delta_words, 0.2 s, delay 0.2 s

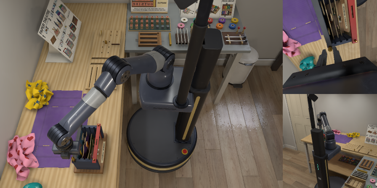R -318 1088 389, -2 100 -1, 100 2 -3, 23. Base. Camera 1293, 0 83 56, 100 0 0

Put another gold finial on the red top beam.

R right 5 up 41 away 85 open 5 B500500500
